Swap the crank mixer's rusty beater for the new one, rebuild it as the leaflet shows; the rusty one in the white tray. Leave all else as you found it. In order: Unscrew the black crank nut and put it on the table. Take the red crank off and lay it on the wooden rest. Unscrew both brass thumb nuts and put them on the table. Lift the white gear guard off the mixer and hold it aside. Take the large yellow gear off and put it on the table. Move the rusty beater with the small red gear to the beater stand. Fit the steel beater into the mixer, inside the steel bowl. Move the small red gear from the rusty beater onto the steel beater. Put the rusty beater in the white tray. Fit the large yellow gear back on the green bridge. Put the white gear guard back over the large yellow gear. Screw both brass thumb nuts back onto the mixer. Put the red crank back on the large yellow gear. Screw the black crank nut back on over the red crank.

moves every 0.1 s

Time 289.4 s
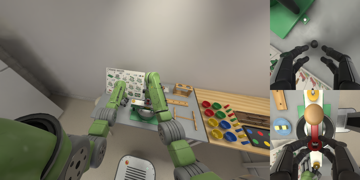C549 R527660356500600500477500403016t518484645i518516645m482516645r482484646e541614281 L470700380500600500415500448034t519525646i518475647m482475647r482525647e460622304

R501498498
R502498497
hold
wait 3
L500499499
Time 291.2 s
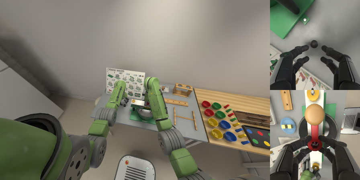C549 R527662355503599514479514403016t519484645i518516645m482516646r482484646e541621274 L470700380500600500415500448034t519525646i518475647m482475647r482525647e460622305

Ri501485494m501485494r501516494
R500501499i501485494m501484494r501516494
R501501499t499510496i501485494m501485494r501516494
R501500500i502485494m502485494r502516494
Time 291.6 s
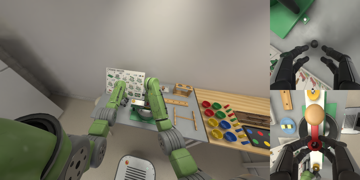C549 R527662355503599514478514403016t518484645i518516645m482516646r482484646e541622273 L470700380500600500415500448034t519525646i518475647m482475647r482525647e460622304

R501499500i502485494m502485494r502516494
R501499500i502485494m502484494r502516494
R501500501497500500500i502485494m502484494r502516494
R501500501495500501500i502486494m502484494r502516494
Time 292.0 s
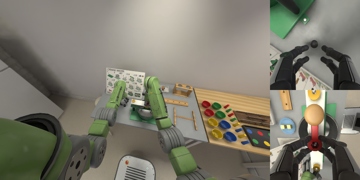C549 R527663356503599511478511403016t518484645i518516645m482516646r482485646e541621275 L470700380500600500415500448034t519525646i518475647m482475647r482525647e460622305

R501500500494500502500i502485494m502484493r502516493
R501501500494500501500t500511496i502484494m502483493r502517493
R501501500494500501500t500510496i502485494m502484493r502515493
R501501499496500501500i502485494m502484494r502515494
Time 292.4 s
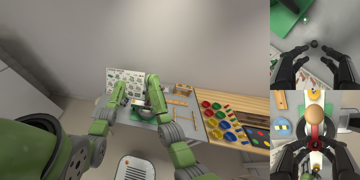C549 R527663356501600502478502402016t518484645i518516645m482516646r482485646e541617280 L470700380500600500415500448034t519525646i518475647m482475647r482525647e460622304

R500502498498500501500i502485494m502484494r502515494
R500503498i502485494m502484494r502516494
R501503498i502485494m502484494r502516494
R501503498i502485494m502484494r502516494
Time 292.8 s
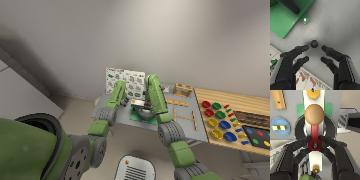C549 R527665356500600500478500402016t518484645i518516645m482516646r482484646e541617281 L470700380500600500415500448034t519525646i518475647m482475647r482525647e460622304

R500503498i502485494m502484493r502516493
R500503499i502485494m502484493r502516493
R500502499i502486494m502484493r502516493
Ri502485494m502485494r502516494
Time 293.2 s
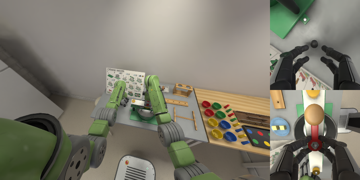C549 R527666356500600501478501402016t518484645i518516645m482516646r482484646e541618281 L470700380500600500415500448034t519525646i518475647m482475647r482525647e460622304

Ri502485494m502485494r502516494
Ri502486495m502485494r502516494
Ri502486495m502485494r502516494
Ri502486495m502485494r502516494
Rt500508497i501489496m501488496r501512496
Rt500503499i500496499m500496499r500504499
R501499498t500499500i500501500m500501500r500499500
Rt500499500i500501500m500501500r500499500
Rt500498500i500502500m500502500r500499500
R500499499t500498500i500502500m500502500r500498500
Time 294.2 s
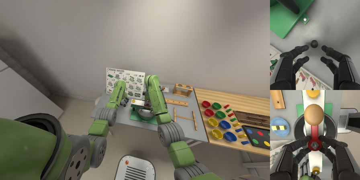C549 R527666356500600501478501402021t519482646i518519646m482518646r482482646e541618280 L470700380500600500415500448034t519525646i518475647m482475647r482525647e460622304

Rt500494500i500506500m500507500r500493500
Rt500489500i500511500m500511500r500488500
hold
hold
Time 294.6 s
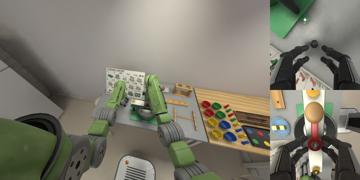C549 R527666356500600500478500402041t519471646i518528646m482528646r482471646e541618280 L470700380500600500415500448034t519525646i518475647m482475647r482525647e460622304

R501487498t500500501i500501500m500501500r500499500e500489502 Le500500502
R504474498i500499501r500501500
R514464494
R525460490
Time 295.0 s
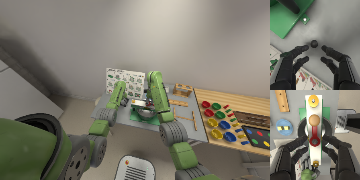C549 R531655354500600501478501402040t519472647i518528647m482528646r482471646e542613280 L470701380500600500415500448034t519525646i518475647m482475647r482525647e461623304

R538462486
R549469483
R555476481
R558483480
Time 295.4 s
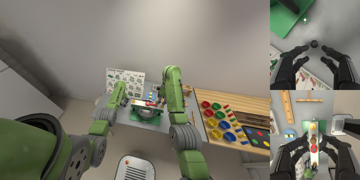C549 R552643348499600501478501402040t519472647i518528647m482528646r482472646e550605274 L470701380500600500415500448034t519525646i518475647m482475647r482525647e460623304

R559488480
R559491480e520495491
R559494479e520500494
R559496479
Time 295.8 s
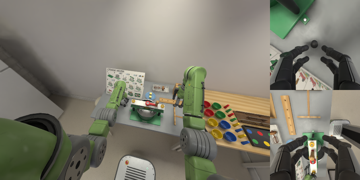C549 R578639339499600501478501402040t519472647i518528647m482528646r482472646e559603268 L470700380500600500415500448034t519525646i518475647m482475647r482525647e460623304

R559498479
R557500480e521499497
R550500483e519501500
R539501486 Le500497503
